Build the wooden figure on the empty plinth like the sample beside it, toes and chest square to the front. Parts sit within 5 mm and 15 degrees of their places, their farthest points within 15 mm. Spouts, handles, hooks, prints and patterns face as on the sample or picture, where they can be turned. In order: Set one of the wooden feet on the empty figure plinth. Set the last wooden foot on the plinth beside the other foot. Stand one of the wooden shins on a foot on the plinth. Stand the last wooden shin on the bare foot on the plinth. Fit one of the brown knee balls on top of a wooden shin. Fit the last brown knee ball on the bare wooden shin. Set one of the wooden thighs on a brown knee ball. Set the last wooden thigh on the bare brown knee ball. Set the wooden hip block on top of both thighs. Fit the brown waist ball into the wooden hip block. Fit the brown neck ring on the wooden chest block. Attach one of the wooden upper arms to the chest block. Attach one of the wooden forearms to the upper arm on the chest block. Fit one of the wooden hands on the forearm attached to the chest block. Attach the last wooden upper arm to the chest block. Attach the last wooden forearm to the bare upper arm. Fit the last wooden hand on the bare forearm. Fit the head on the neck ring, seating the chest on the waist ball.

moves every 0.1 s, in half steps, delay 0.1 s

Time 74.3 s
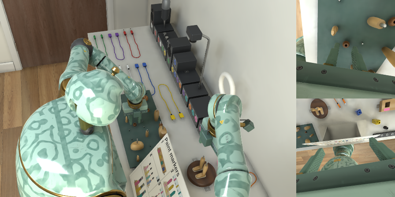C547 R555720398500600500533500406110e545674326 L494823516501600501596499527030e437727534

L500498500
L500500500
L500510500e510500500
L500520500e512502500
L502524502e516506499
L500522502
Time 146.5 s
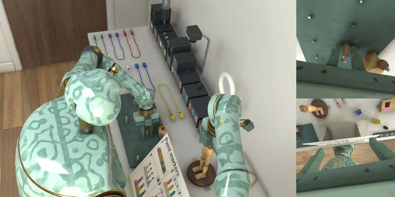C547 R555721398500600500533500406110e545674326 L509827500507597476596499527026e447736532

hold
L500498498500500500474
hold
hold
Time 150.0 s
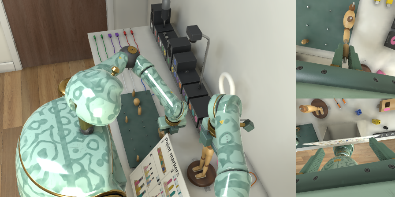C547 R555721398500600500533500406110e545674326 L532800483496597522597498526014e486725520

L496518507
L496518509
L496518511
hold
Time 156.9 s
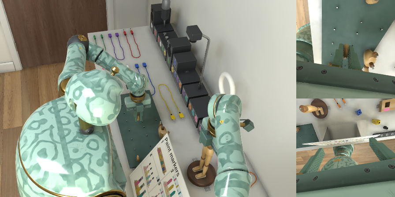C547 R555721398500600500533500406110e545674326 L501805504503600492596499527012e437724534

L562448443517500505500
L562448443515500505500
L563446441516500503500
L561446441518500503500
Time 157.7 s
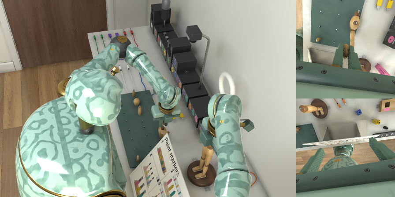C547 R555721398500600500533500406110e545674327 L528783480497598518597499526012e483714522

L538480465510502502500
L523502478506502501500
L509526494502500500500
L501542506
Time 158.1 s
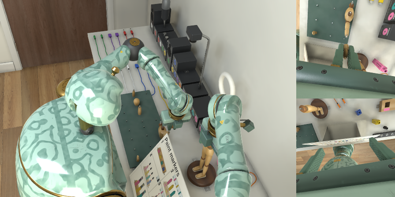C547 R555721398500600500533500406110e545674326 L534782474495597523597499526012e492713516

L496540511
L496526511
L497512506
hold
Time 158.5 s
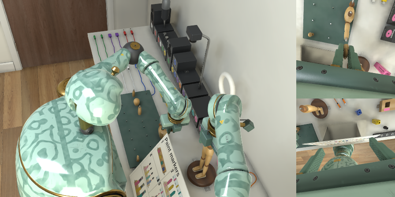C547 R555721398500600500533500406110e545674326 L533789477495597523597499526012e490717517

hold
hold
L497508504498500498500
L496516507
L496518509498500498500
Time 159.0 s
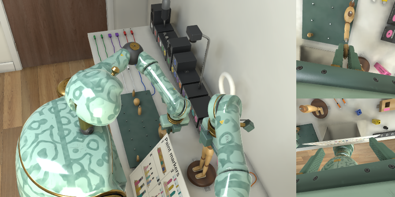C547 R555721398500600500533500406110e545674326 L533791477496597522597498526012e489718518

L498516510
L496516507
L496518507
L496518509
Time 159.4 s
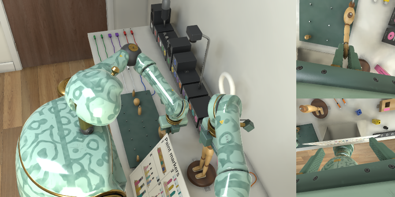C547 R555721397500600500533500406110e545674326 L533794479497598522597497526012e488721519

L496518509
L496514507
hold
hold
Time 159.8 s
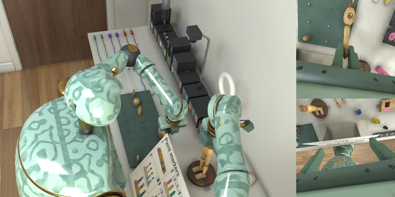C547 R555721397500600500533500406110e545674326 L533795480497598522597497525012e487722519

hold
L497504504
L498498502500500502510
L500498500
hold
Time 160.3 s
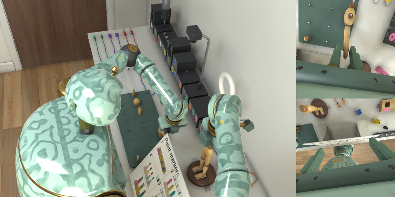C547 R555721398500600500533500406110e545674327 L532795480496598522597498525022e488722519

hold
L498496498
L498488498
L501478496
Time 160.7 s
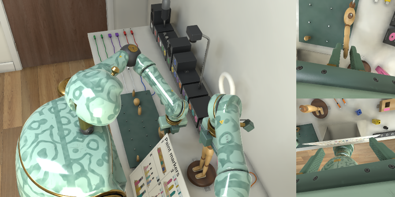C547 R555721398500600500533500406110e545674326 L532794479496598522597498525022e488721519

L502462492
L502450490
L500444490
L500448492500500500506
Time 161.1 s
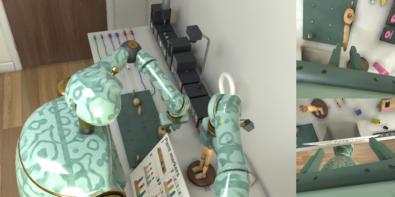C547 R555721398500600500533500406110e545674326 L533785478497598521597498525022e488715518

L495468505
L488488518498500500500
L476508538494500499500
L467522555494498499500
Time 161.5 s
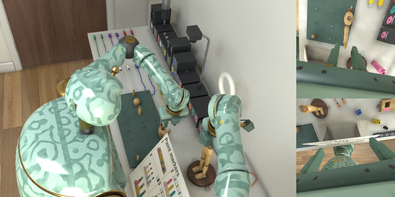C547 R555721397500600500533500406110e545674326 L530781481497598520597498525028e483713522

L457532571492498498500
L454534579492500498500
L451536582492500498500
L451536582492500498500
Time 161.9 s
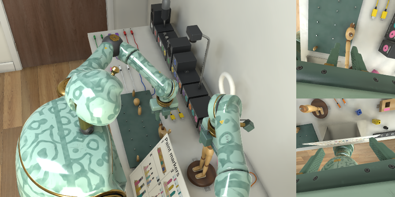C547 R555721398500600500533500406110e545674326 L521789498498599514597498526028e464719531

L451536582492500498500
L451536582492500498500
L451536582492498498500
L452536580492498498500
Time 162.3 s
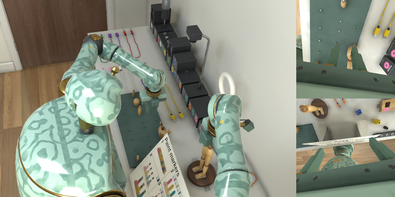C547 R555721398500600500533500406110e545674326 L510797516499600508596499527028e445722534

L454534581492500498500
L456534577493500496500
L463538562494500497500
L473540544496500499500
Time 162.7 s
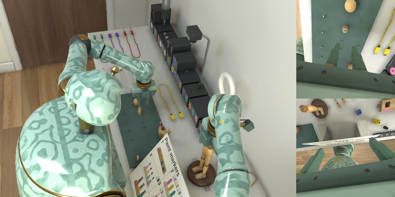C547 R555720398500600500533500406110e545674326 L501805532501600502596499527028e434723534

L485534524
L495526507
hold
L500502498
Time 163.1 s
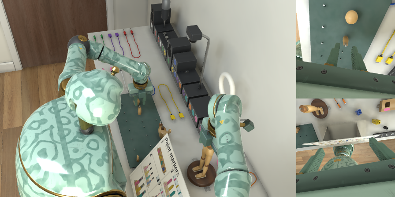C547 R555721398500600500533500406110e545674326 L499811535500600501596499527028e434724534

hold
hold
L500510498
L500522498
L500540498498500500500
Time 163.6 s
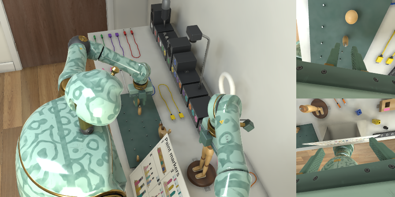C547 R555720398500600500533500406110e545674326 L499812535500600501596499527028e435725534

L500554500e524512501
L498554500
L500544500
L498532500
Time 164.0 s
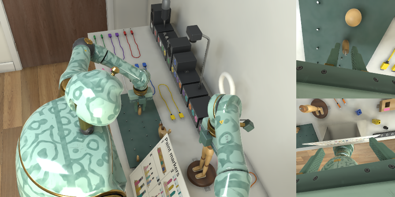C547 R555721398500600500533500406110e545674326 L499823535500600500596500527028e440728534

L498522500
hold
hold
hold
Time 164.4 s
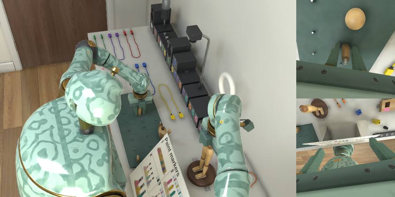C547 R555721398500600500533500406110e545674326 L499827535501600500596499527028e441729533

L498500500500500500472
hold
hold
hold
L500492500
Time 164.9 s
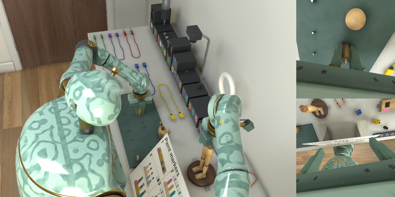C547 R555721398500600500533500406110e545674326 L499827535500600500596499527017e441729533

L500482500
L505468495498500500500
L515454487493500496500
L529448475485500495500
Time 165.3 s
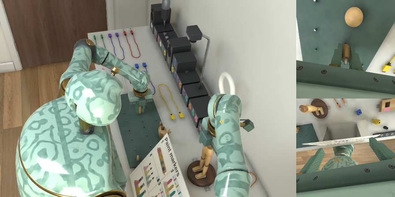C547 R555721398500600500533500406110e545674326 L501821534502600498596499527017e439727534

L542454461475500493500
L554458454469500492500
L559458450465502491500
L561456449465502489500
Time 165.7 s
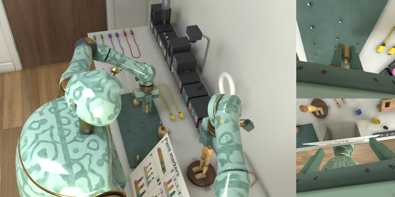C547 R555721398500600500533500406110e545674326 L512811525507597477596499526017e443727534

L557458450467500490500
L547468456471500492500
L536486462479500494500
L524504470487500495500e523506496
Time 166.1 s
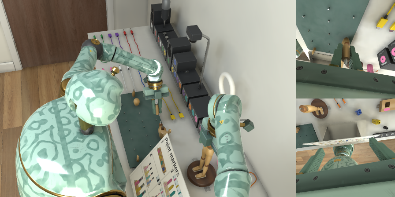C547 R555721398500600500533500406110e545674326 L522805515513590457597499526017e449728533

L512514480
L504514489
hold
L500502498
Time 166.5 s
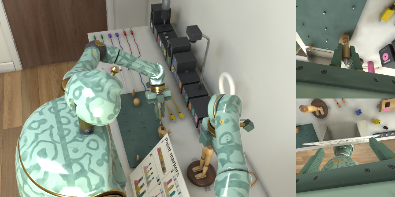C547 R555721398500600500533500406110e545674326 L524807512513588455597499526017e451729533

hold
hold
L499506496498500500500
L499516494
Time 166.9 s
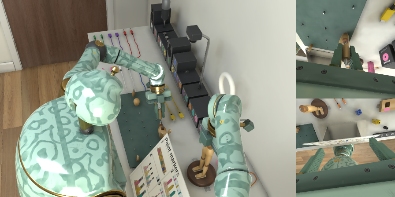C547 R555721398500600500533500406110e545674326 L524808512514588455596499526017e451729533

L502518492
L502516492
L502514490
L502516488
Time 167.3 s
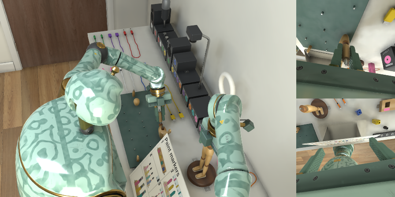C547 R555721398500600500533500406110e545674326 L524812510514588455596499526017e452731532

L502518488
L502518488
L502512490
L500512492
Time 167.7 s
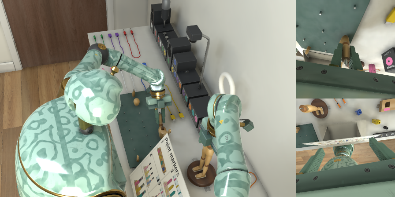C547 R555720398500600500533500406110e545674327 L525814509514588455596498526017e453732532

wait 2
L499504494
L498500498500500500510
L498498498500500500509
L498494502
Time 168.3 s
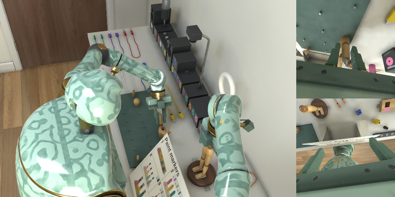C547 R555721398500600500533500406110e545674326 L525814509514588455596499526027e453732532

L497486506
L498476512
L493456523
L489440535
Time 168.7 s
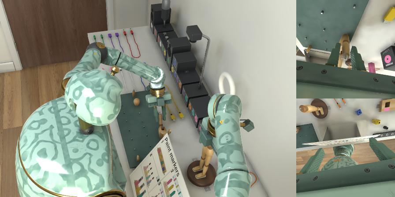C547 R555721398500600500533500406110e545674326 L524808512514588455596498526026e451730533

L483440544502500500500
L475454552507500504500
L460482568515500505500
L449506582521500506500
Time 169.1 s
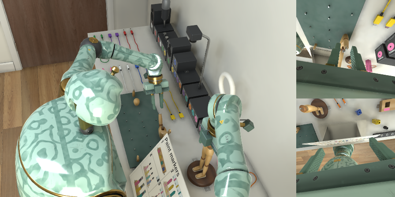C547 R555721398500600500533500406110e545674326 L518799523512591460596498526026e444725534

L441520590525500507500
L438522596527500507500
L436520597527500507500e473488501
L436520596529500508500
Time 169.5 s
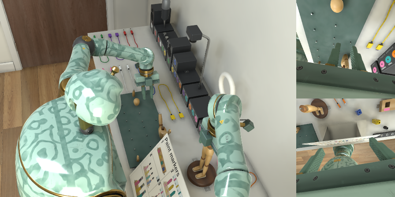C547 R555721398500600500533500406110e545674326 L505803544507597478596499526026e438724534

L439520594529498508500
L441520590527498509500
L451524574521500508500
L465530552515500505500
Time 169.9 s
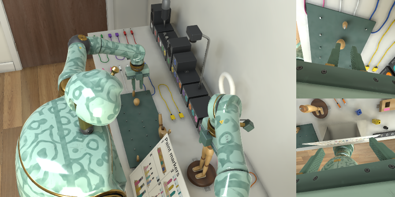C547 R555720398500600500533500406110e545674326 L493808563502600496596500527026e434723534

L480532529510500502500
L494526509
L500514502
L500504498
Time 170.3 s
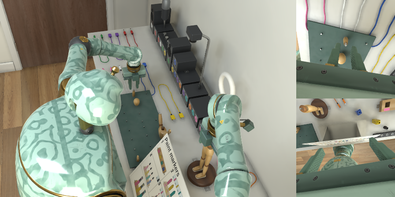C547 R555721398500600500533500406110e545674326 L491813566501600500596499527026e435725534

hold
hold
L500508500
L500518500
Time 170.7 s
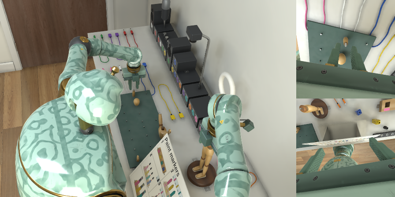C547 R555720398500600500533500406110e545674326 L490814566501600501596499527026e435725534

L498534500
L498544500
L498546498
L498538498
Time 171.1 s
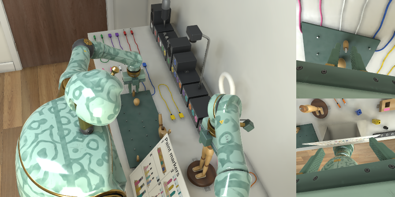C547 R555721398500600500533500406110e545674326 L490823566501600500596499527026e439729533

L500526500
L500518500
hold
hold
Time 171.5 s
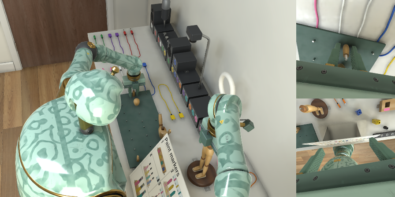C547 R555721398500600500533500406110e545674326 L490827566501600500596499527026e441731533

hold
L500500500500500500474
hold
hold
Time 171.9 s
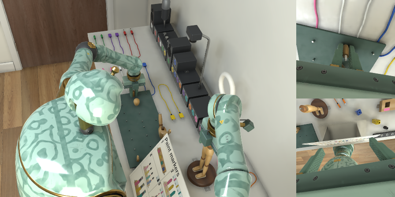C547 R555721398500600500533500406110e545674326 L490827566501600500596499527014e441731533

hold
L498492500
L498482500
L506464491498500500500
L515446476494500499500
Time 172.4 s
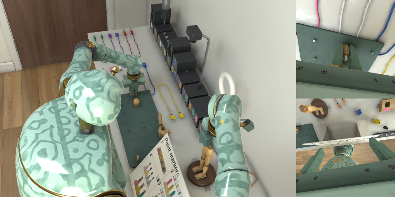C547 R555721398500600500533500406110e545674326 L491824566501600500596499527014e439729533

L529438457487500495500
L546440434479500494500
L555446419475502493500e511484504
L561446410473502493500
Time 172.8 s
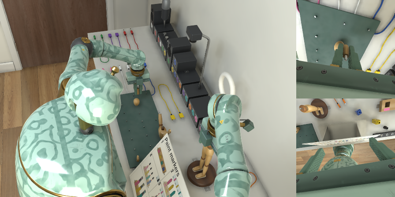C547 R555721398500600500533500406110e545674326 L499811553505599487596499527014e437725534

L561446410473502493500
L561446410473502495500
L560448412471502494500
L560448412473502493500
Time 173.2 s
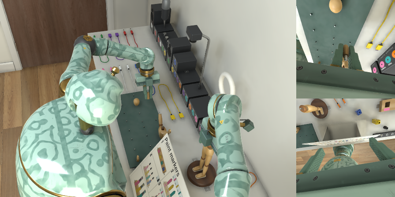C547 R555720398500600500533500406110e545674326 L513800534509594468597499526014e442724534

L550458422477500493500
L539476434481500494500
L525496454488500498500
L514512470494500499500
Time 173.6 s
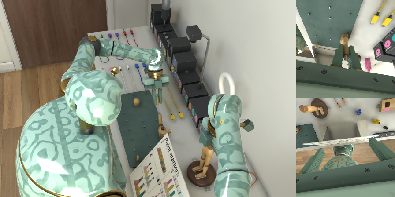C547 R555721398500600500533500406110e545674326 L521794520512589456597499525014e447724534

L505516485
hold
hold
L498500500
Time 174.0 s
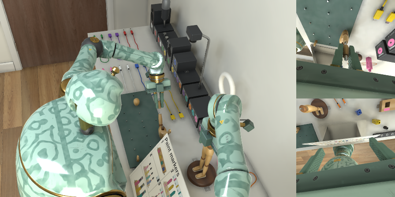C547 R555720398500600500533500406110e545674326 L522796518513588455597499525014e447725534

hold
L501504496
L502512492500500498500
L502516488
L500516490
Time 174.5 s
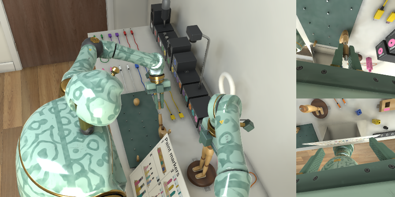C547 R555721398500600500533500406110e545674326 L523798517513588455597498525014e448726534

L502516490
L502518490
L502518490502500500500e511500498
L502518490
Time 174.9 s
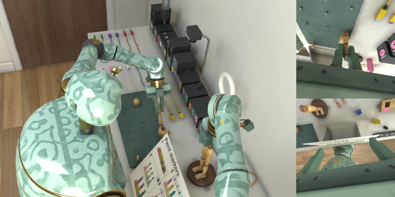C547 R555720398500600500533500406110e545674326 L523802515514588455597498525014e449727533

L502514492
L499512494
hold
hold
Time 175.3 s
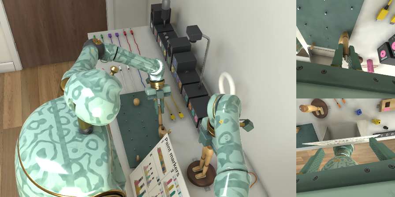C547 R555720398500600500533500406110e545674326 L523803515514589456597498526014e449727533

L499504496
L498500498500500500510
L498498500
hold
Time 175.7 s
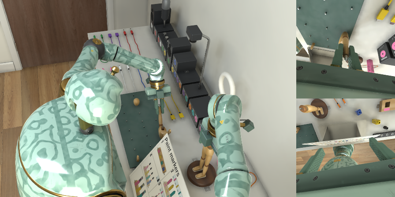C547 R555721398500600500533500406110e545674326 L523803514514589456597498525024e449727533

hold
hold
L499490504
L496478511
L494458521
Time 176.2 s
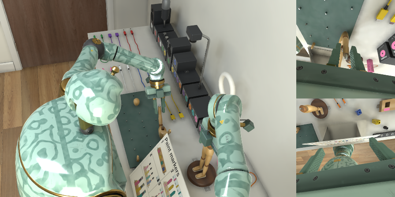C547 R555721398500600500533500406110e545674326 L523801516514589456597498525024e448726533

L491444527
L489444516502500500500
L484456497506500501500
L480472468511500504500
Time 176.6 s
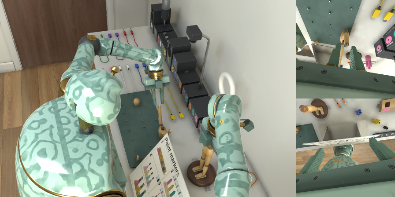C547 R555721398500600500533500406110e545674326 L520790519514589457597497526024e444722534

L473486440515500505500
L467496418517500505500
L463502409521500506500
L462504405523500509500
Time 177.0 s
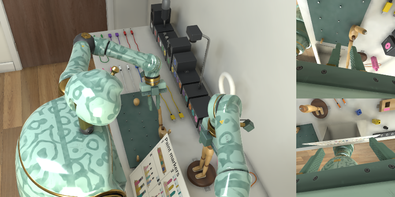C547 R555721398500600500533500406110e545674326 L514789503510595470597498526024e440721534

L462502403523500509500
L462502403521500506500e541496500
L462502405521500506500e562498496
L461502407521500508500e585496490
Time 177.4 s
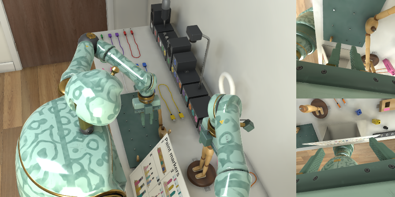C547 R555721398500600500533500406110e545674326 L506789482505599487597498525024e448721534

L464504411521500508500e601502483
L471510429517500505500e594504478
L479520449511498504500
L487540471506498503500
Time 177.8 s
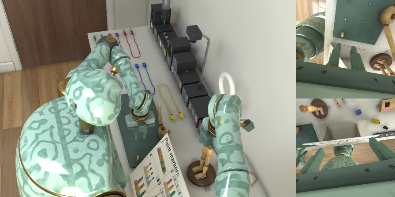C547 R555720398500600500533500406110e545674326 L500792466502600500597498525024e468721529

L492558488
L498566498
L498566500
L498564498
